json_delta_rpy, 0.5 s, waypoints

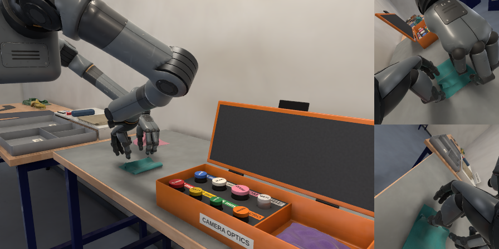R 396 56 57, 14 -1 -99, 5 100 0, 46, tips 17 15 124, 26 78 125, 6 78 125, -13 40 67. L 490 49 55, -10 0 -100, 6 100 -1, 46, tips 17 -16 124, 26 -78 125, 6 -78 124, -13 -40 66. Camera -159 -885 397, 67 71 -21, 73 -68 0

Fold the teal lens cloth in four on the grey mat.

{"right": {"position": {"x": 0.2, "y": 0.0, "z": 23.2}, "rotation": {"roll": 0.0, "pitch": 0.1, "yaw": 0.0}, "thumb": {"thumb_x": 0.0, "thumb_y": -0.6, "thumb_z": -0.2}, "index": {"index_x": -0.2, "index_y": 0.0, "index_z": 0.0}, "middle": {"middle_x": 0.0, "middle_y": 0.1, "middle_z": -0.5}, "ring": {"ring_x": -0.3, "ring_y": 0.0, "ring_z": 0.1}}, "left": {"position": {"x": 0.4, "y": -0.5, "z": 23.7}, "rotation": {"roll": 0.0, "pitch": 0.1, "yaw": -0.1}, "thumb": {"thumb_x": -0.1, "thumb_y": -0.2, "thumb_z": 0.0}, "index": {"index_x": -0.5, "index_y": -0.7, "index_z": -0.4}, "middle": {"middle_x": 0.0, "middle_y": -0.6, "middle_z": 0.2}, "ring": {"ring_x": -0.2, "ring_y": -0.4, "ring_z": 0.4}}}
